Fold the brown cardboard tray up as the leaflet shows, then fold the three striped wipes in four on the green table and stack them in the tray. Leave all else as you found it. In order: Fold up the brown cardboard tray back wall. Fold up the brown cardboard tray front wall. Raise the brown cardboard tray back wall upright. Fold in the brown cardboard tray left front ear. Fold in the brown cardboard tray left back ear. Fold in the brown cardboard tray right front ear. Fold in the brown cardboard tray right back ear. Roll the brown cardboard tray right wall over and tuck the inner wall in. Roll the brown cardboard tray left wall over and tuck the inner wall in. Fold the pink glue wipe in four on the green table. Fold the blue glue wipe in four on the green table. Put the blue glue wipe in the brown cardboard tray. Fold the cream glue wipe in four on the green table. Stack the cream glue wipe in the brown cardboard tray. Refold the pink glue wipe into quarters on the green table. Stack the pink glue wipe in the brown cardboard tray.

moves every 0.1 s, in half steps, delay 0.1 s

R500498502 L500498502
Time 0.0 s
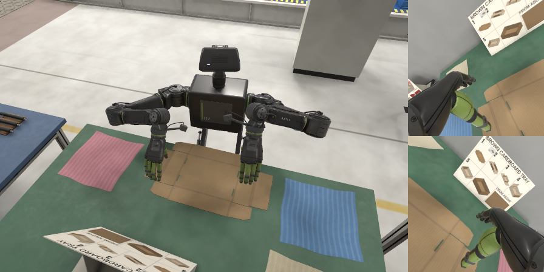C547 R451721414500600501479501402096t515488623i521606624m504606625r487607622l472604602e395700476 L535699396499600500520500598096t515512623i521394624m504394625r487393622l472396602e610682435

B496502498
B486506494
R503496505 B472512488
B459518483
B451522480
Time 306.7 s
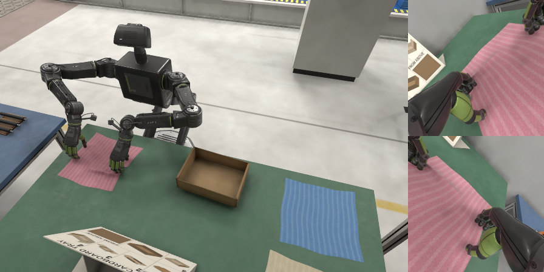C547 R339749462501600502479502402057t515514624i520587624m505585624r487581621l472583609e295686544 L396748440501600502549498587060t515487624i520410623m504414624r488419622l472417609e483702473

Rt501518497i500489500m499496500 Li501508502m500502502
Rt502524495i500485499m500493500 L502506502i501507501m501503502
R501506504t500490501i500497501m500496501r500501500l500501500 Lm501503502
Rm500498501 Li500504500m501504501
Li500502500m500504501
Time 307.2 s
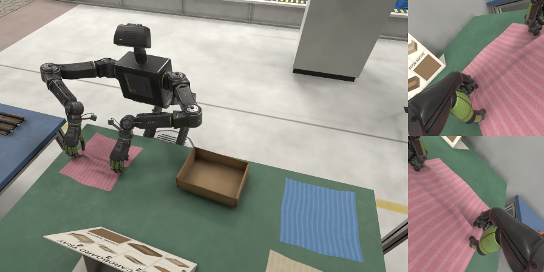C547 R339749462501600501479501402036t516527623i521577625m504580625r487580621l472583609e295686544 L395748440501600501549499587054t515487624i521419625m504416626r488419622l472417609e483702473

Ri501504500 L501506504i500501500
Rm500500501 Lm500503500
Ri501504500
Ri500503500
Rm499500501
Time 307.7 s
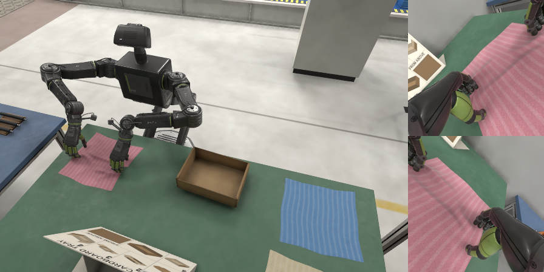C547 R339749462500600501479501402051t515514625i521581625m504580625r487581621l472583609e295686544 L395748440501600501549499587052t515487624i521420625m504420625r488419622l472417609e483702473

R499506504
Lm499501501
Rm500501501
hold
hold
Ri500499500m500502501 Lm500500501
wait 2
Rt500491500i500508500m500511501r500509500l500507500 Lt500508500i500492500m500490500r500492500l500493500
R499506504498500502500t500490500i500511500m500515500r500510500l501507500 L503506505498500502500t500516500i500484500m500479500r500484500l500488498
R499508504494500501500i500512500m500517500 L503508505493500503500i500485500m500476499
R501508504492500500500i500504500m500513500l500503499 L502508502493500505500m501480499l500493497
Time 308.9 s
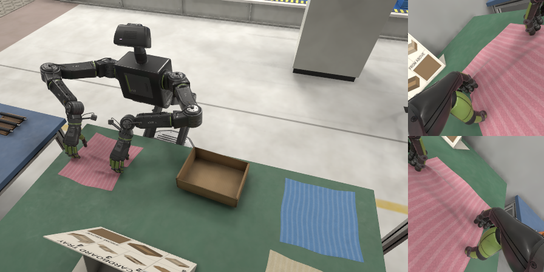C547 R339749462500600500479500402064t515507625i521588625m504586625r487587622l472590609e295686544 L396748440500600500549500587065t515494624i521413625m504414625r488412622l472410609e484702474

R501508504494500501500t500497500i500499500m500502500 L502506502495500503500m501488499
R499510504496500501500t500496500m500495500 Lt501503500m500503500
R499510504t501496500 Lm500508501
Rm500496500 Lt501497501i500502501m500502501r500502500l500499500
Rm500498500 Lt501500500i500499500m500504500r500499500l500497499
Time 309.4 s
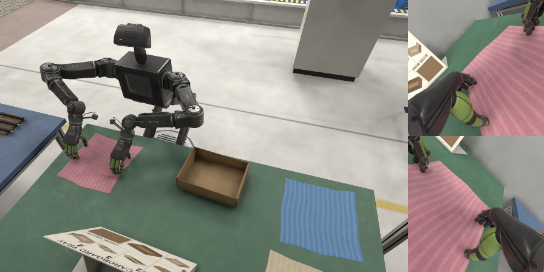C547 R339748462500600495479495402072t514504624i521591625m504592625r487590621l472592608e294687545 L395748440498600497549504587086t514503624i521404625m504399625r488404622l473405607e485703474

R499508504t501497500 Li500499500m500503500r500499500
Li500499500
Rt501497500 Lt502500500
hold
R501508504502500500500 L502506502500500500500
R499508504504500499500 L502506500502500498500
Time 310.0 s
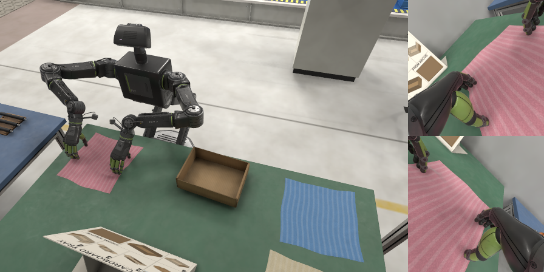C547 R339748462500600496479496402073t515503625i521591625m504590625r487590621l472592608e294687545 L395748440498600497549504587085t514503624i521403626m504403625r488403622l473403606e485703474

hold
hold
R499506504500502502500
L502506502
Rt501499499 Lt502499501m499500500
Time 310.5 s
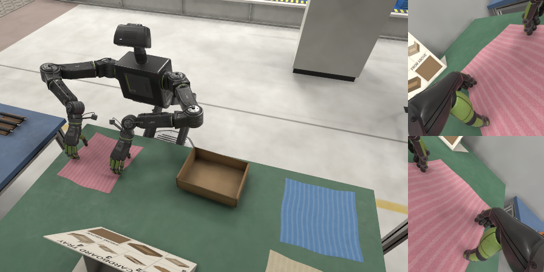C547 R339749462500600498479498402073t515502624i521591625m504590625r487590621l472592608e295687545 L396748440499600498549502587085t515503624i521404626m504404625r488403622l473403606e485703474

hold
hold
Rt501500500
R502506502t500510501i500492500m500492500r500491500l500492501
Rt500514501i500488500m500488500r500488500l500488501 L502506502500498500500
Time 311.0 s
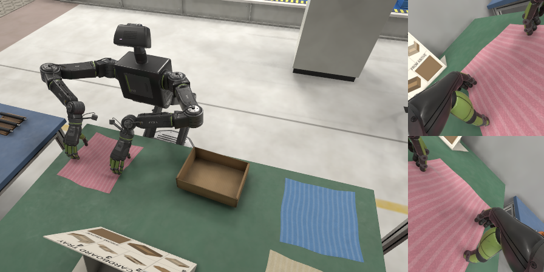C547 R339749462500600498478498402074t515502624i521590625m504590625r487590621l472592608e295687545 L396748440499600498549502587084t515503625i521404626m504404625r488403622l473403606e484702474

R500508502500500500500t500515501i500488500m500488500r500488500l500488500 L502508502
Rt501513500i500488500m500488500r500488500 L502508502500500500500
Rt501511500i500489500m500489500r500495500l500492499
Rt501510500i500495500m500495500r500495500l500495500 Lt502500500
Rt501511500i500496500m500496500r500496500l500495500 Lm501501501
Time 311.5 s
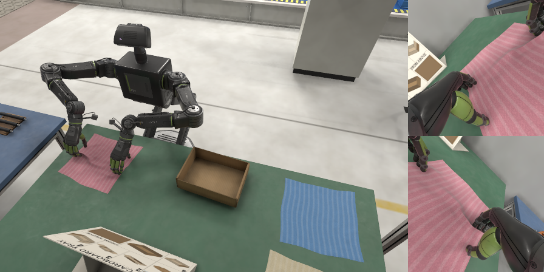C547 R339749463500600499479499402042t514514624i521572626m504572625r487574622l473575609e295687544 L396748440499600499549502587084t515502625i521404626m503403625r488403622l473403606e484703474

Rt501511499i500494499m500497499r500491500l500493500 Lt502500499
Rt503527493i499484496m500491497r500492500l500492500
Rt504538486i499477493m500487496r500492500l500492500 L502510502
Rt503529489i499483494m500489497r500494500l500494500
Rt501509497i500492498m500493499r500494500l500494500 L502510502502500498500
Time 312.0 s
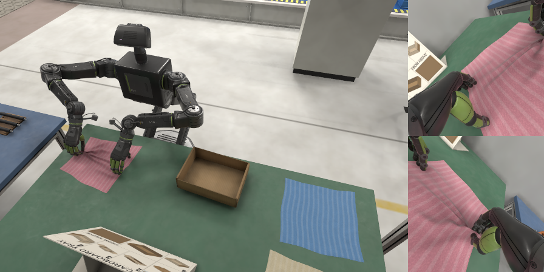C547 R339749462500600498479498402001t517543618i520557622m504561622r487563622l473565609e295687544 L396748440499600498549502587085t516503624i521404626m504404625r488403622l473403606e485703474

R500506502t500499502i500494500m500497501r500494500l500494500
Rt499495503i500496500r500495500l500495500 L502508502
R499510504t499494503i500497500m500498501r500495500l500495500
R499510504t499494503i500498501r500496500l500496500 Lt500499501
Rt499494502i500500501r500497500l500497500 L502510502
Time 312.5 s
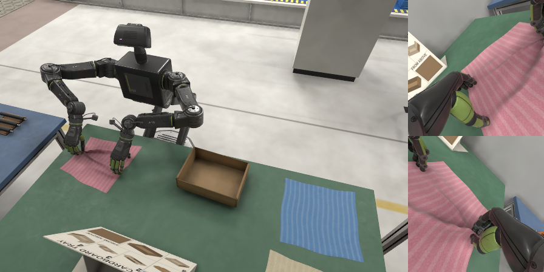C547 R339749462500600497478497402002t516538621i520554623m504557623r487555622l473557609e295687544 L396748440499600498549502587085t516503624i521404626m504404625r488403622l473403606e485703474

Rt499494502m500500501r500497500l500498500
Ri501500501m500499501l500498500
Rt499495502i501501501 L502510502
Rt499495502r500499500 Lt499499500
Ri500501501r500498500l500498500
Rm500499500
hold
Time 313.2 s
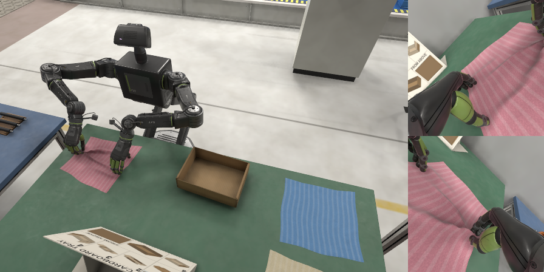C547 R339749462500600497478497402004t516535623i521554625m504555625r487550622l473553609e295687544 L396748440499600498549502587084t516503624i521404626m504404625r488403622l473403606e484703474

Rl500499500
Ri500500501r500499500
Lm499500500
Rt500497501m500499500l500499500
R499514504r500499500
Rt500498501m500499501l500499500 L500498500500500500500
Ri500500499l500499500 L502494500t499499501
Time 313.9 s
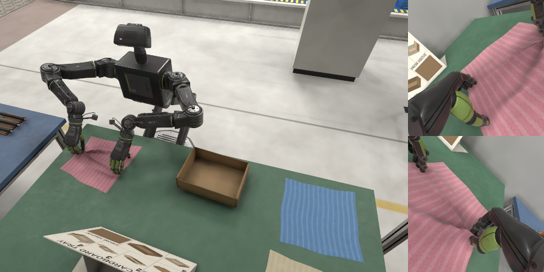C547 R339749462500600497478497402004t515534623i521552626m504554625r487549622l473551609e295687545 L396748440499600498549502587084t515503624i521404626m503403625r488403622l473403606e484703474

Rt500499501m500499500r500499500 L500494498500500500500m501501500
Rm500499500l500499500 L494494489t499500500m501500500
L488496481t500500499
Ri500499500 L489504485
L495508497
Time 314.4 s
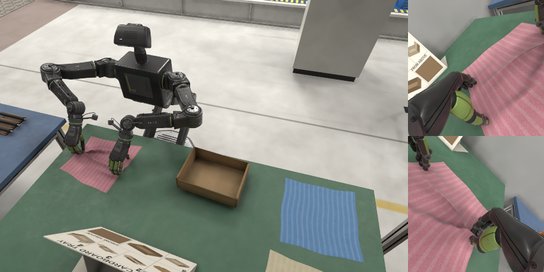C547 R339749462500600498479498402003t515535624i521553625m504553625r487547622l473550609e295687545 L395747438499600499549502587083t514502625i521404626m504404625r488403622l473403606e483702473

hold
Ri500499500 L502502502t501501500
hold
Rm500499500
L500502500
L500504500
Rt500499500
L500506502m499500500
Lt501500501
L502508502
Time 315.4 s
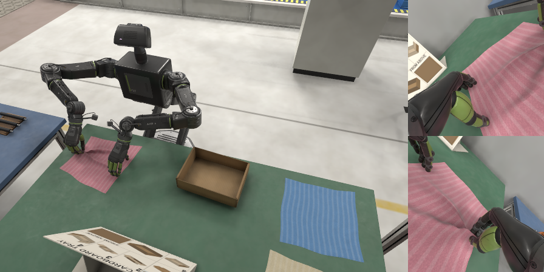C547 R339749462500600498479498402003t515535624i521552625m504553625r487547622l473549609e295687544 L394748437499600498549502587085t515503624i521404626m504404625r488403622l473403606e482703473

hold
Lt501499500
hold
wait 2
Rt500503500i500497500m500498500 Lm500500501
R499512504t501517495i499490497m500495498
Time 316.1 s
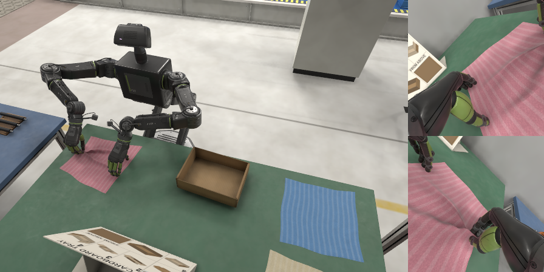C547 R339749462500600497479497402003t515535623i521552625m504552625r487547622l473549609e295687544 L394748437499600499549502587084t515503625i521404626m504403625r488403622l473403606e482703473

Rt504530487i499483492m501491496 Lm501500501
R497510503t505539479i498478488m501488494
Ri499477488 L500508500
R498508502t506537479m501489494
Rt506537479i498475488m502489495 Lt501499500
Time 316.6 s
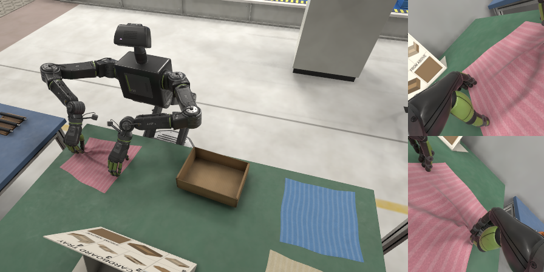C547 R339749462500600498479498402000t515539623i521551625m503548624r487547622l473549609e295687545 L394748437499600498549502587085t515503624i521404626m504404626r488403622l473403606e482703473

hold
Rt506537479i497475487
Rt505538478m499489494 L502508502502500498500
hold
R500508502i496475487
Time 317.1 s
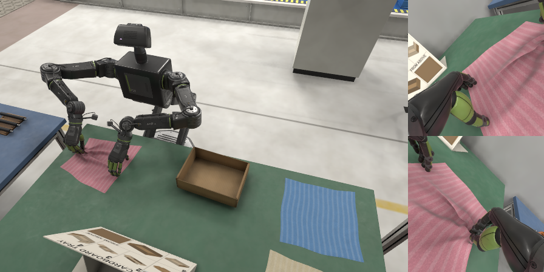C547 R339749462500600498478498402000t516540623i522550626m504547624r487547622l473549609e295687545 L394748437499600498549502587085t515503624i521404626m504403626r488403622l473403606e482703473

Rt506538478i496474486m503490494 Lm500501500
hold
hold
R499510504m502489494 Lt501498500
R500508502 Lm499501500
Rm502488494
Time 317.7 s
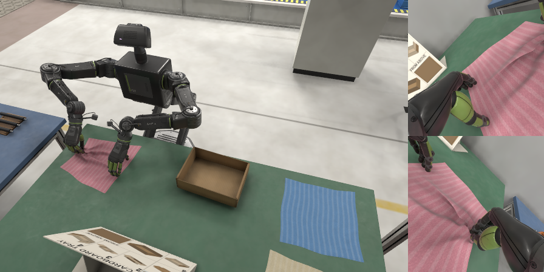C547 R339749462500600497478497402000t515541623i522550626m504548625r487547622l473549609e295687545 L394748437499600498549502587084t515503624i521404626m504403625r488403622l473403606e482703473

L500510500
hold
L502508502
hold
Lt501498501
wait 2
Lm500501501
hold
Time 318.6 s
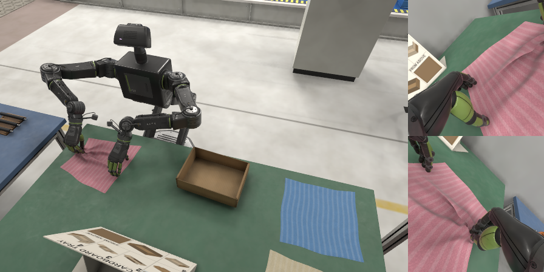C547 R339749462500600498479498402000t515541623i522550626m503547625r487547622l473549609e295687545 L394748437499600499549502587084t515503625i521404626m504403625r488403622l473403606e482703473

hold
hold
hold
hold
Lm501501501
hold
hold
hold
hold
L502508502
hold
hold
hold
hold
hold
Lt500499500m499501501
hold
Lm499501500
hold
Lm500501500
hold
hold
hold
hold
hold
L502510500
hold
L502508500
hold
Lt500499500
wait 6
L502510502m500501500
hold
L502508502
hold
hold
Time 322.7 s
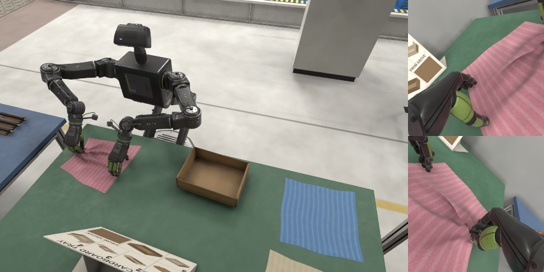C547 R339749462500600498479498402000t515541623i522550626m503547625r487547622l473549609e295687544 L394748437499600498549502587084t515503624i521404626m504404625r488403622l473403606e482703473

hold
Lm501501501
Lt500498501
hold
hold
Lm500501501
hold
hold
Lt500499500
hold
hold
hold
L502508500
Lm500501500
hold
hold
Lt500499500
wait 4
L500498500500500500500
hold
hold
Lm500499500
hold
Lt500503500i500497500m500496500r500497500l499497499
Lt500504500m500495500
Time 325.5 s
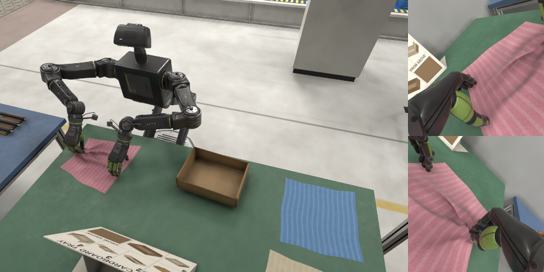C547 R339749462500600498479498402000t515541623i522550626m503547625r487547622l473549609e295687545 L394748437499600499549502587084t515503624i521403626m504404625r488403622l473403606e482703473

Lt500504500
hold
Lt500502500m500500499
Lt500496501i500501500m500501500r500504500l500503502
Lt500489502i500504501m500503500
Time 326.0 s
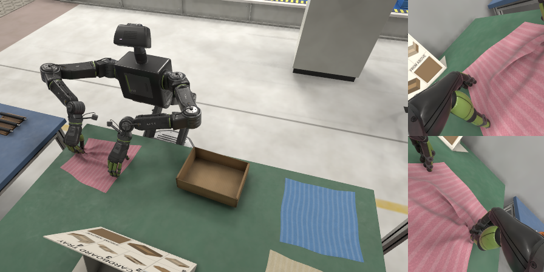C547 R339749462500600498479498402000t515541623i522550626m503547625r487547622l473549609e295687545 L394748437499600499549502587092t515507625i521400626m504400625r487400622l472400605e482703473

Lt500482502i500508501m500504500
Lt500483501m500504500
Lt500490500r500502500
Lt501493499i500503500m500503500r500503500l500501500
Lt501480498i500511500m500507500r500504500l500502501
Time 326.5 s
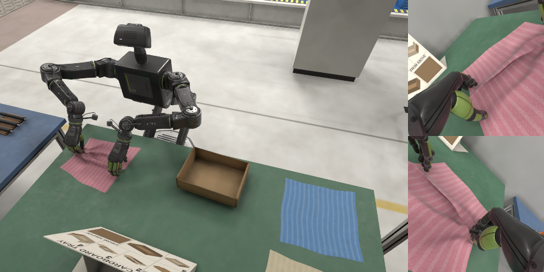C547 R339749462500600498479498402000t515541623i522550626m503547625r487547622l473549609e295687545 L394747437499600499549501587069t515491626i521409627m504404625r488405622l472405607e482703473

Lt503464493i499520499m500513500r500504500l500502501
Lt503463490i500522497m500515499r500507500l500504501
Lt503468485i500525493m500522497r500517500l500515501
Lt502478488i500524493m500523496r500522500l500521501
Lt497519508i500498502m500501501r500508500l499506500
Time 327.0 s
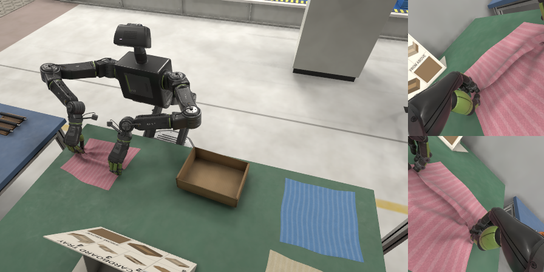C547 R339749462500600498479498402000t515541623i522550626m503547625r487547622l473549609e295687545 L394748437499600499549502587002t518449615i521437623m504427624r488419622l473418610e482703473

Lt497525510i500493503m500501503r500505499l500503499
Lm500500503r500506499l500503499
Lm500504501r500506500l500504500
Li500498500m500505500r500505500l500505500
Lm500506500r500505500l500505500
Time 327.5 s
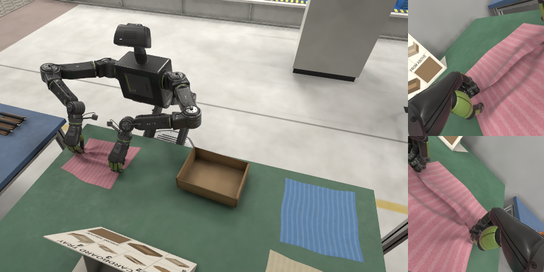C547 R339749462500600498479498402000t515541623i522550626m503547625r487547622l473549609e295687545 L394748437499600498549502587026t515472624i521430626m504433626r488432622l472427609e482703473

Lr500505500l500505500
Lm500505500r500505500l500505500
Lm500505500r500505500l500505500
Lm500505500r500505500l500505500
Lm500505500r500505500l500505500
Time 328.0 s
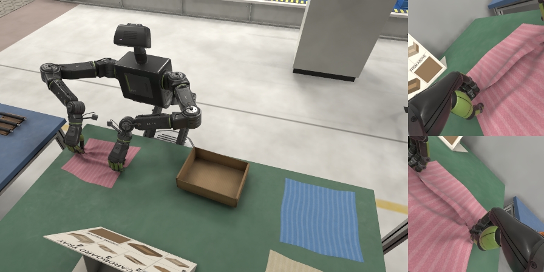C547 R339749462500600498479498402000t515541623i522550626m503547625r487547622l473549609e295687545 L394748437499600498549502587022t515473624i521430625m504441625r488439622l472435609e482703473

Lm500505500r500505500l500505500
Lm500505500r500505500l500505500
Lm500505500r500505500l500505500
Lm500505500r500505500l500505500
Lm500505500r500505500l500505500
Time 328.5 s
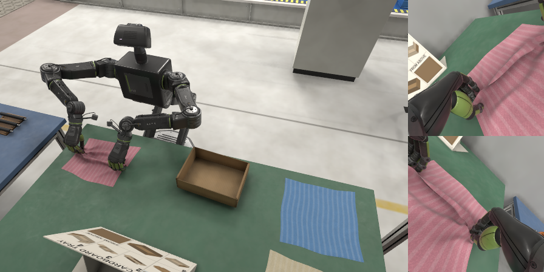C547 R339749462500600498479498402000t515541623i522550626m503547625r487547622l473549609e295687545 L394748437499600498549502587018t515473624i521430625m504449625r487447622l472443609e482703473

Lt501491498i500505499m500501499r500498500l500499500
Lt503474492i500514497m500505497l500498500
Lt505461483i499521494m501508495l500498500
Lt505466482i499519493m501510495r500499500
Lt503472484i499516494m501512494r500502500l500502500
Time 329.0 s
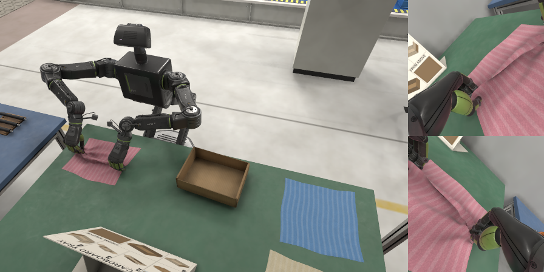C547 R339749462500600498479498402000t515541623i522550626m503547625r487547622l473549609e295687545 L394748437499600499549502587000t519456620i520440623m505451625r487446622l472444609e482703473

Lr500503500l500503500
Lt501477487i500518494m501508496r500504500l500504500
Li501519493r500503500
Lt500478486i501520492r500503500l500503500
Lt500477486i500521492
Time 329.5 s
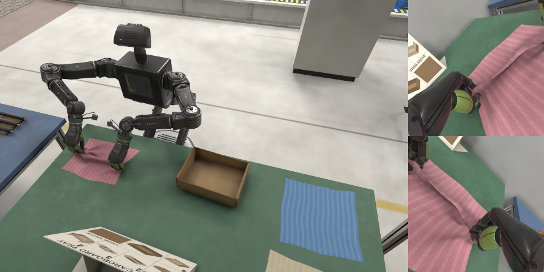C547 R339749462500600498479498402000t515541623i522550626m503547625r487547622l473549609e295687545 L394748437499600498549502587000t521449618i521438624m505460621r487450622l472448609e482703473

Lr500502500l500502500
L500500502
hold
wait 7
R500492502
R499484504
